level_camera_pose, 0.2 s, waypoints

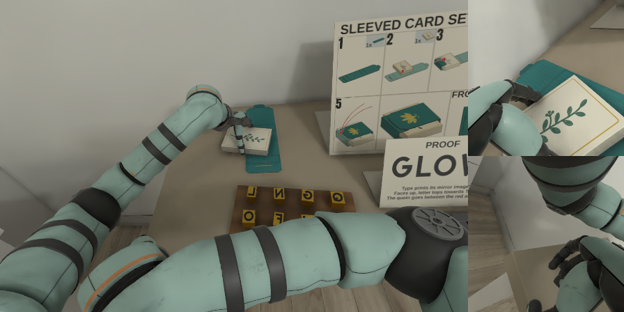R -177 406 141, -1 100 1, -49 -2 87, 28, tips 13 11 90, 13 67 91, 5 36 62. L -9 424 488, 25 97 -5, -24 1 -97, 81, tips 12 9 103, 18 -90 104, 5 -88 105. Base. Head 22 30. Camera 439, -7 70 71, 99 10 0
R456601285499600501451498587028t500500500i500500500m500500500 L498606372525597495476501403081t500500500i500500500m500500500 B500500500 E500500

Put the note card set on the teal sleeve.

Rm500500501 L491607370525596491466500406070t499492501i499512503m499511501
